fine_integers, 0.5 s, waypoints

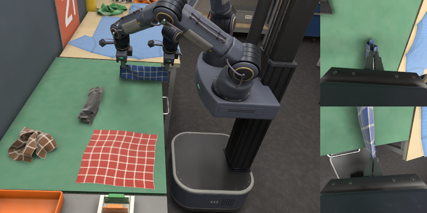R 323 -82 830, 0 -34 -94, 1 -94 34, 2. L 538 -80 830, 0 -33 -94, 1 -94 33, 3. Base. Camera 412 1030 1443, -5 -79 -61, -100 1 7
32269,-8211,82998,27981,88,12,238,53800,-8042,82988,28030,109,17,259,0,0,0

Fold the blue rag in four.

32206,-4588,79589,26228,82,-13,134,53819,-4463,79580,26176,99,10,27,10,2,2
